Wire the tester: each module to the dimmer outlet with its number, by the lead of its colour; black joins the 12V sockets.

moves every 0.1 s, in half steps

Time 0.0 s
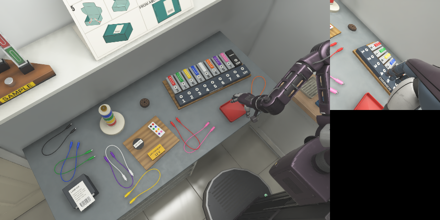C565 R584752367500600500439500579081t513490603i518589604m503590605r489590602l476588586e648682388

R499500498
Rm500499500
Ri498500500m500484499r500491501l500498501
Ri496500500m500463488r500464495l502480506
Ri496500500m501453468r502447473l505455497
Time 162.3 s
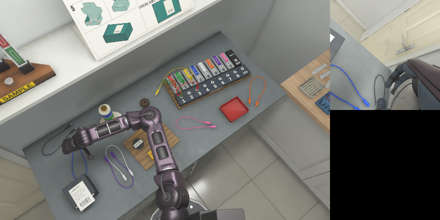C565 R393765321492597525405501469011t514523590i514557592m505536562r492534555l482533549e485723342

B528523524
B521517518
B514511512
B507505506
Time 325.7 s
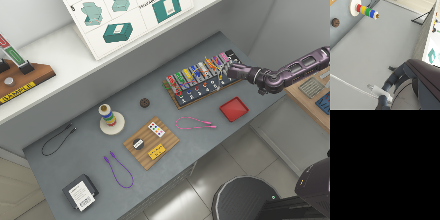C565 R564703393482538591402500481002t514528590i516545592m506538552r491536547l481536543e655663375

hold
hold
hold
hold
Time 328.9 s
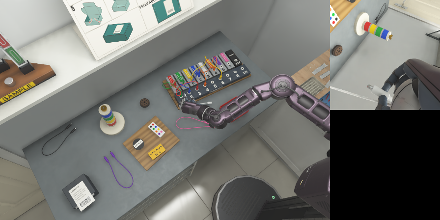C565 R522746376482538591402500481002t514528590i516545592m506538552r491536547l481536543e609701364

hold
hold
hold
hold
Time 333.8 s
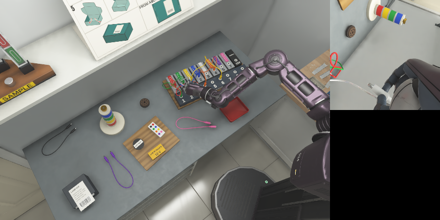C565 R528755404482538591402500480002t516528591i516545592m506538552r491536547l481536543e611703394

R501498497
hold
R511496510
R522494529
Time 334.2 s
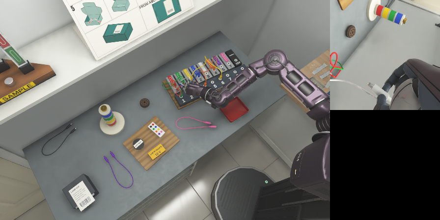C565 R528755404482538591402500480002t516528591i516545592m506538552r491536547l481536543e611703394

R543494565
R560498595
R577508620
R580516625
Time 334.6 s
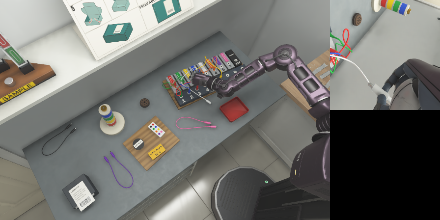C565 R537755420482538591402500480001t516528591i516545592m506538552r491536547l481536543e624703401

R581532627
R576544618
R568568604
R556590588
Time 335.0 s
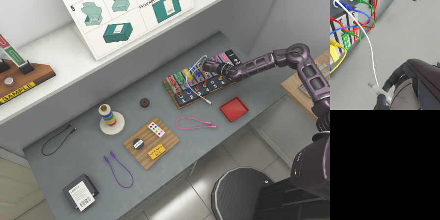C565 R552763443482538591402500480001t516528591i516545592m506538552r491536547l481536543e639709405

R537610559
R520618535e474570483
R505608513t502523485
R500592504
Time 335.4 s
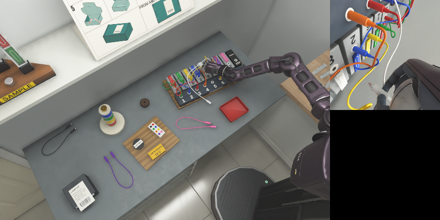C565 R557784453482538591402500480001t516528591i516545592m506538552r491536547l481536543e636722402

R501564497
R502538496t502525482i506476478
R502514496
R501504497
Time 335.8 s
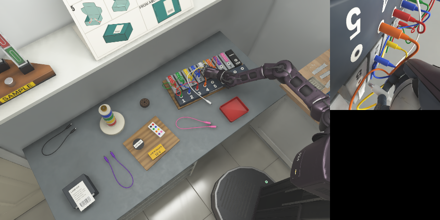C565 R557794453482538591402500480001t516528590i516545592m506538552r491536547l481536543e633729399

hold
hold
hold
hold
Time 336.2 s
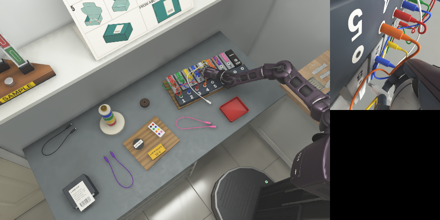C565 R557794453482538591402500480001t516528591i516545592m506538552r491536547l481536543e632729399

hold
R505502497
R508506498
R508512498
R503512498
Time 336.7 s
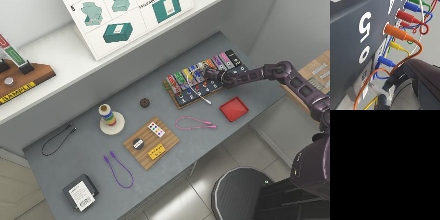C565 R558796453482538591402500480001t516528591i516545592m506538552r491536547l481536543e633730399

R501512497
R499508498
R499504498
R501504497
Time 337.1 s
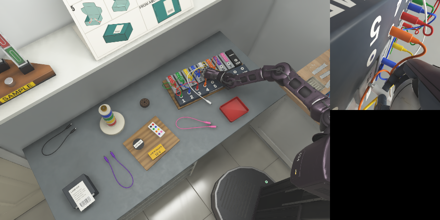C565 R558797453482538591402500480001t516528591i516545592m506538552r491536547l481536543e632732398

hold
hold
hold
hold
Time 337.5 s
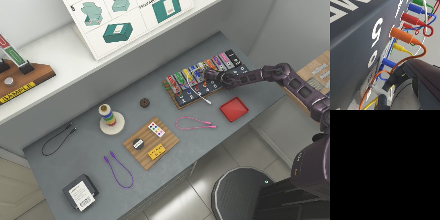C565 R558797453482538591402500480001t515528591i516546593m506538552r491536547l481536543e632732398

hold
hold
hold
hold
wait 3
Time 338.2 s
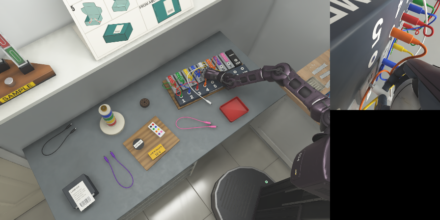C565 R558798453482538591402500480001t515528590i516546593m506538552r491536547l481536543e632732398

hold
R501502495
R502504492
R503506489
R503506489
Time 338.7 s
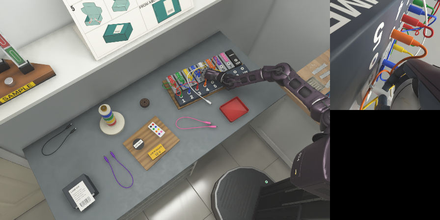C565 R558798452482538591402500480001t514528591i516546593m506538552r491536547l481536543e632732398

R504510491t504525482i506475477
R506514494
R507516496
R508518498
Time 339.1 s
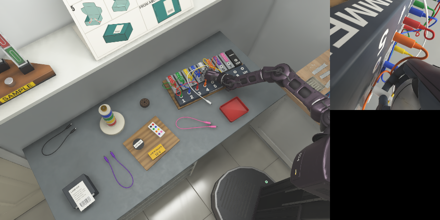C565 R558799451482537591402500480001t513529591i515546593m506538552r491536547l481536543e632733398

R508522498
R509522499
R507520500499500498500
hold
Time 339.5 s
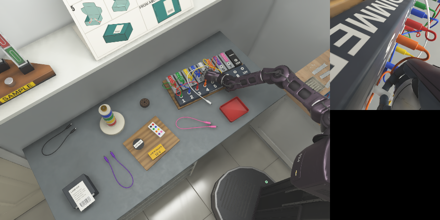C565 R559800451481537591402499480000t512530590i515547593m506538552r491536547l481536543e631734397

R504512500
R503508498
R502502499
R501498497
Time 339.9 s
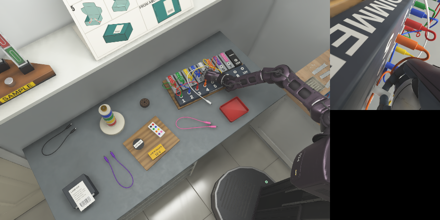C565 R559800451481538591402499480000t513530590i515547593m506538552r491536547l481536543e632734398

R501496497
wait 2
Rt505525483i506475478
Rt504519489i505480484m500499502r500500501l500500501
Rt502506496i501496494m500498506r501497503l501498504
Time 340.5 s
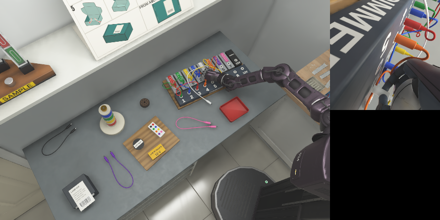C565 R559799451482538591402500480000t514529591i515547593m506538553r491536547l481536543e632733398

Rt501495500i499508498m499500507r500498507l501498504
Rt500492501i499510499m499501506l500499503
Rt500491502i499510500m500500504r500500504
Rt500496500i499507500m500499503l500500501
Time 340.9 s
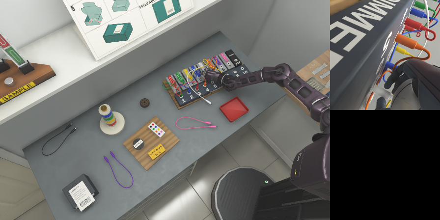C565 R559800451482538591402500480012t514522591i514556591m505537560r492534554l482534547e632733398

Rt500500499m500500501r500500502l500500501
R499498498m500500501r500500501l500500501
R499496498l501499502
R499494498l501499502
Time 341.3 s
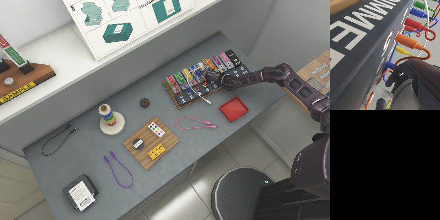C565 R559800451482538591402500480013t514522590i514559591m505537562r492534555l482533548e632733398

R500486500i500500501e499488505
R500480500
R500474500i500499500
R502472499i500498500
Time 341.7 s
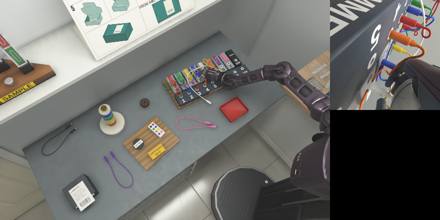C565 R559797452482538591402500480013t514522590i514559592m505536562r492534555l482533550e633730399

R502478499
hold
Ri500499500
hold
hold
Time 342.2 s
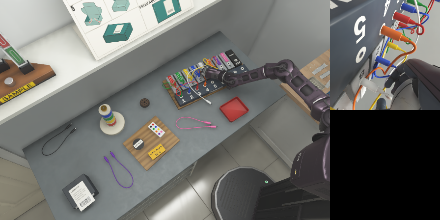C565 R559794452482538591402500480012t514522590i514557592m505536562r492534555l482533550e634729400

R501504495
R500506493t500504500i500495500
R500506493
Rt500504500i501495500
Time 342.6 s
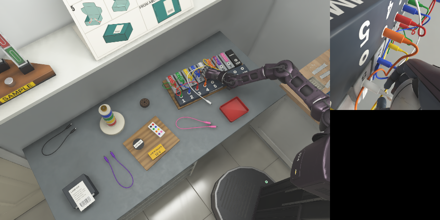C565 R559795451482538591402500480008t514525591i515553592m505536562r492534555l482533550e634729400

Ri501495500
Rt500502500i501495500
Rt500502500i500495500
Rt500497500i500495500
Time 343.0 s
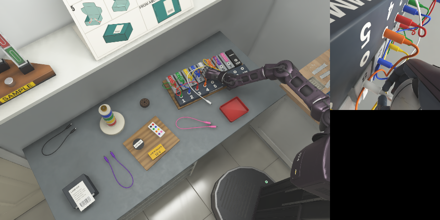C565 R559795451482538591402500480002t514528591i516548592m505536562r492534555l482533550e634729400

Ri501495499
Rt501503498i501496497
Rt501511495i502492494m500500498r500500498l500500498
Rt502516492i503488491m500500497
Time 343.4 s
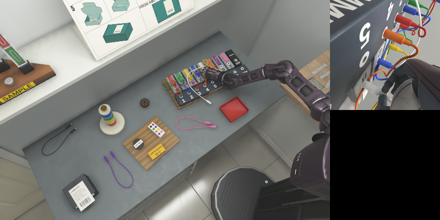C565 R559795451482538591402500480000t515529589i516544591m505536562r492534555l482533549e634729400

Rt502516492i503486490r500500497l501500498
Rm500500497l501500498
Rr500500498
Rt502516491i503485489m500500497r500500498l500500498
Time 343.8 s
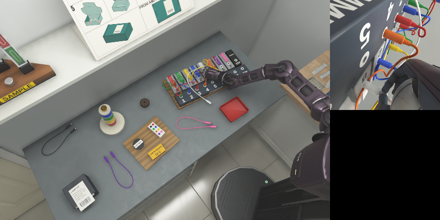C565 R559795451482538591402500480000t515530590i516544592m505537558r492534552l483533547e634729400

R503500498r500500498l500500498
R503504498
R503508498t502516490i503484488m500500498r500500498l500501498
R503510498
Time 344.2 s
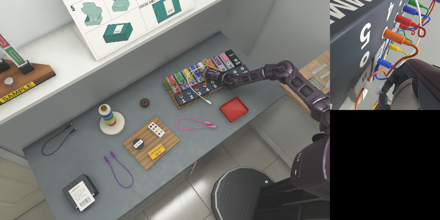C565 R559795451482537591402499480000t515531590i516545592m505537556r492534550l482533545e634730400

R503514498
R504516500i504483488m500501498r500501498l500501499
R504518500
R505520501
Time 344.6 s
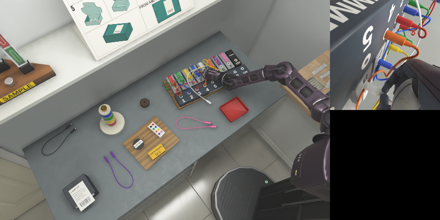C565 R559796451481537591402499480000t513531590i516545592m505537553r492534548l482534543e633731399

R505516501
R503512501r499501499
R503508501
R503504501r500501500l500501500
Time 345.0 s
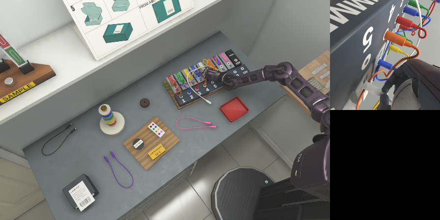C565 R559796451481537591402499480000t513531590i516545592m505538553r491535547l482535543e633731399

R503502501t503511494i502489492m500500502r500500501l500500501
Rt502500499i500501497m500499506r500499503l501499505
Rt502492502i499510499m500500507r500499506l500499504
R502504499t501491501i498511499l500499505
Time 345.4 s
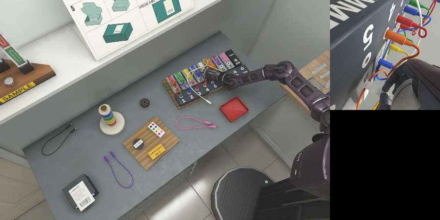C565 R559796451482538591402499480000t514530590i516548591m506537558r492534550l482534546e634730399

Rt500492501i498511501m500500504l500499503
Ri499505501r500500502
Rt500499500i500501500r500500502
Ri500499500l500500501
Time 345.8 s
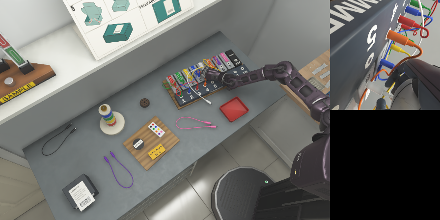C565 R559796451482538591402500480013t514522591i514557592m506537562r492534555l482533549e634730399

R501494497
R501490497i500499500
R501484497
R501484497
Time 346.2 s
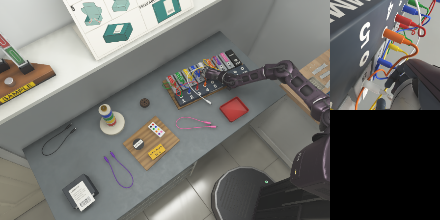C565 R559795451482538591402500480012t514522591i514557592m506537562r492534555l482533550e634730400

R501488497
hold
hold
hold
R504488484
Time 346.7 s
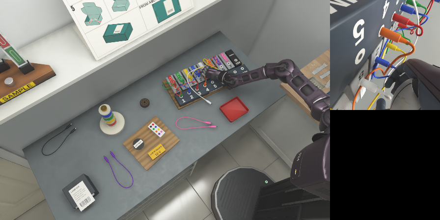C565 R559794451482538591402500480012t514522591i514556592m506537562r492534555l482533550e635729400

R507474468
R508454458e526460517
R507442461
R505438474
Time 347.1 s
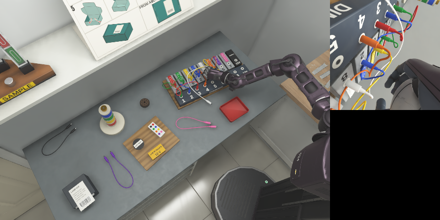C565 R560785445482538591402500480012t514522591i514556592m506537562r492534555l482533550e639723403

R504438486
R500420496
R499404498
R499414498
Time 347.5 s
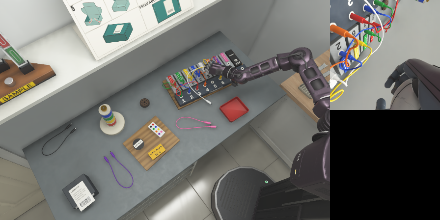C565 R560771444482538591402500480012t514522591i514556592m506537562r492534555l482533550e645715405

R501444497e516468504
R501474497
hold
hold
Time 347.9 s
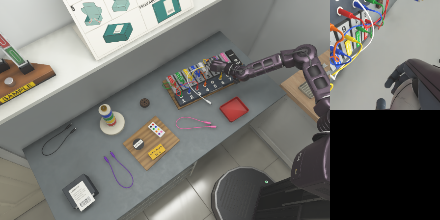C565 R560766444482538591402500480012t514522591i514556592m506537562r492534555l482533550e647711406

hold
B501502500
B503506502
B507512504
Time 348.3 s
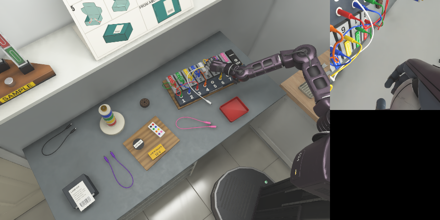C565 R559766443481538591402500480012t514522591i514556592m506537562r492534555l482533550e646711405

B512519506
B516526507
B520532509
B524538511
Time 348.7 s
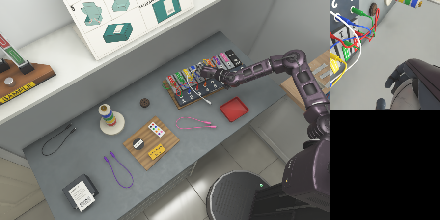C565 R545766433479538590403500478012t514522591i514556592m506537562r492534555l482533550e634711399

B527543513
B529548515
B531552516
B534557517
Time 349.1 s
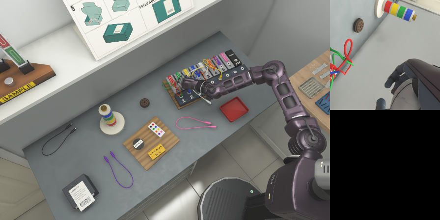C565 R522766418476538589403500474012t514522591i514556592m506537562r492534555l482533550e611711385

B536560517
B538563519
B539563519
B540566520
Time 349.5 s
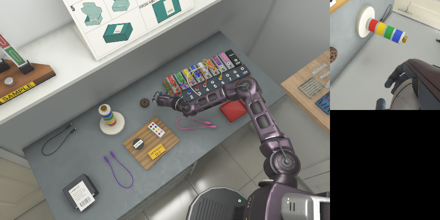C565 R491766395471538588405500469012t514522591i514556592m506537562r492534555l482533550e582711366

B540566519
B539565520
B539565520
B538563519
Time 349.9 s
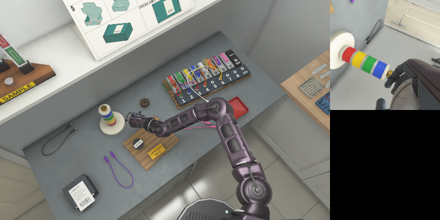C565 R459766368467538586407500464012t514522591i514556592m506537562r492534555l482533550e551711345

B536560517
B535558517
B532554516
B530549515
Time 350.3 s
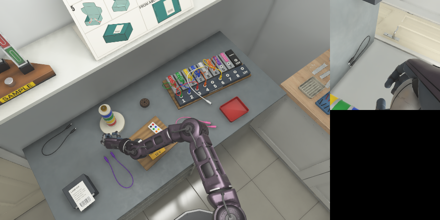C565 R430766339462538584409500459012t514522591i514556592m506537562r492534555l482533550e526711324

B527544513
B525539512
B521534510
B517527508
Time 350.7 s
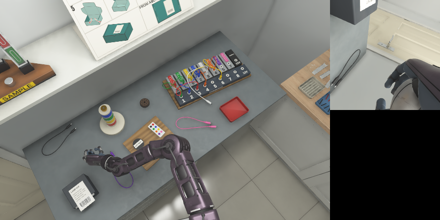C565 R413766322459538583410500456012t514522591i514556592m506537562r492534555l482533550e509711309

B512521506
B508514504
B504507502
hold
